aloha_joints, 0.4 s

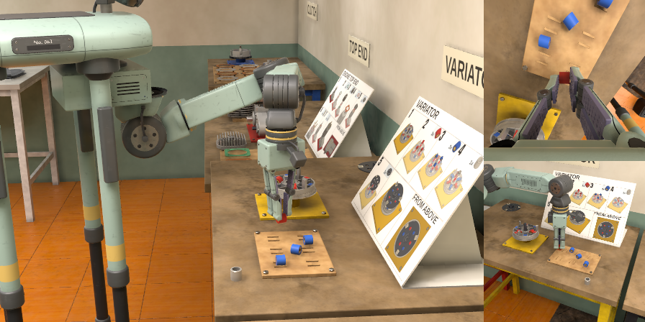R joints 12 109 80 107 69 94 -31, 395 -427 75, 0 0 -100, -100 0 0, 17. Torso joints 560. Base. Camera -174 -1504 555, 39 87 -30, 91 -41 -1
[0.202, 1.905, 1.388, 1.862, 1.201, 1.639, -0.533, 0.14, 0.560, 0.000, 0.000, 0.000]

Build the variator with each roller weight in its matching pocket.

[0.009, 1.965, 1.280, 1.882, 1.102, 1.704, -0.983, 0.11, 0.560, 0.000, 0.000, 0.000]
